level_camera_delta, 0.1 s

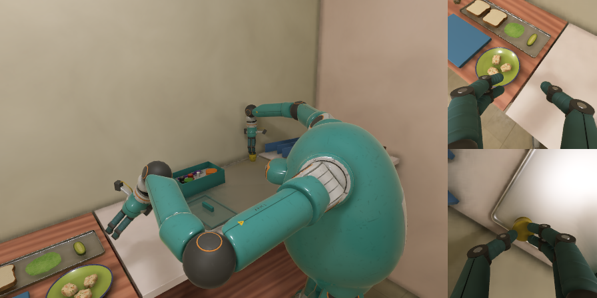R 130 621 1602, 1 100 0, -27 0 -96, 15, tips 0 -17 146, 12 16 148, -12 16 147. L -327 492 730, -59 77 24, 37 -1 93, 60, tips 0 39 146, 12 -39 147, -12 -38 147. Base. Camera 689, -2 35 94, 100 6 0

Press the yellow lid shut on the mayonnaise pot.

R499498500500500500524t500486500i500514499m500514499 L500500500500500500501t500500500i500500500m500500500 B500500500
